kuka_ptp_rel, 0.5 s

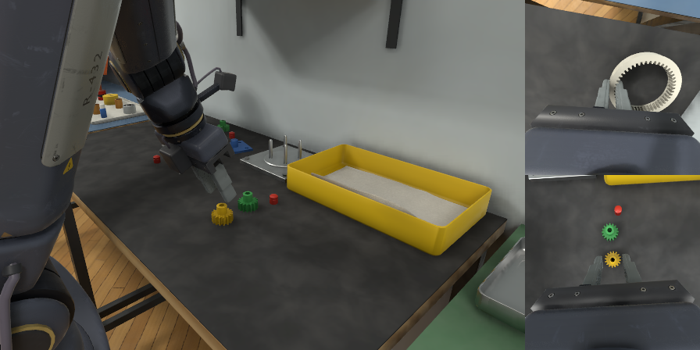R joints 0 15 39 126 -58 49 -104, 387 -88 880, 42 -1 -91, -1 -100 0, 34. L joints 32 45 32 54 -43 84 -95, 574 432 862, 0 0 -100, 100 0 0, 10. Torso joints 388. Base. Camera 60 -515 1144, 64 65 -41, 71 -71 -1

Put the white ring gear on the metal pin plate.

L: PTP_REL {A1 -5.63, A2 -3.85, A3 0.16, A4 7.83, A5 1.26, A6 -0.64, A7 9.28}
L: GRIP(0.0)
